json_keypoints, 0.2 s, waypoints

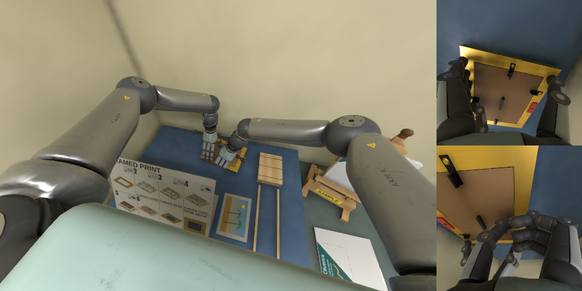R 543 107 31, 9 31 -95, -99 16 -4, 0, tips 0 5 142, 23 11 109, 0 11 109, -23 11 108. L 612 188 28, 0 1 -100, 100 0 0, 126, tips 0 79 143, 23 -77 145, 0 -77 145, -23 -78 145. Base. Head 15 52. Camera 122 17 709, 59 16 -79, 25 -97 0
{"right": {"points": [532.5, 69.5, 144.9, 553.3, 105.4, 31.8, 533.6, 108.7, 31.0], "thumb": [0.0, 4.6, 142.0], "index": [23.0, 10.8, 108.6], "middle": [0.0, 11.3, 108.6], "ring": [-23.0, 10.9, 108.4]}, "left": {"points": [612.6, 186.7, 148.2, 685.2, 187.9, 27.9, 539.1, 187.8, 28.5], "thumb": [0.0, 78.7, 143.1], "index": [23.0, -77.1, 145.2], "middle": [0.0, -77.5, 144.9], "ring": [-23.0, -78.3, 145.0]}, "base": [0.0, 0.0, 0.000], "head": [0.257, 0.910]}

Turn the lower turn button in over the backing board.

{"right": {"points": [532.9, 63.8, 150.6, 554.2, 101.5, 38.2, 534.5, 104.8, 37.4], "thumb": [0.0, -3.1, 146.7], "index": [23.0, 11.2, 109.0], "middle": [0.0, 11.5, 108.5], "ring": [-23.0, 11.5, 108.9]}, "left": {"points": [611.2, 189.9, 137.1, 683.5, 188.3, 16.9, 538.1, 191.5, 17.4], "thumb": [0.0, 74.1, 145.4], "index": [23.0, -70.6, 148.2], "middle": [0.0, -69.0, 147.9], "ring": [-23.0, -68.8, 149.0]}, "base": [0.1, 0.2, 0.001], "head": [0.255, 0.909]}
